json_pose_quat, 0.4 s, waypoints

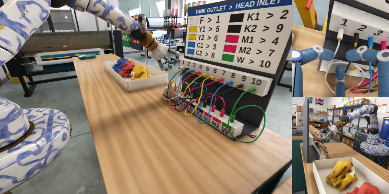R 769 134 1009, 74 -6 -67, -20 -97 -13, 24, tips 0 -20 133, 17 10 133, -18 10 133. Base. Camera 288 -480 1190, 41 80 -44, 88 -47 -3
{"arm": {"position": [0.769, 0.134, 1.009], "rotation": [0.020, -0.905, 0.122, -0.407], "gripper": 0.024, "thumb": [0.000, -0.020, 0.133], "index": [0.017, 0.010, 0.133], "middle": [-0.018, 0.010, 0.133]}, "base": [0.000, 0.000, 0.000]}

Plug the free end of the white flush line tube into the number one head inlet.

{"arm": {"position": [0.668, 0.138, 1.055], "rotation": [0.018, -0.906, 0.123, -0.404], "gripper": 0.025, "middle": [-0.017, 0.010, 0.132]}}
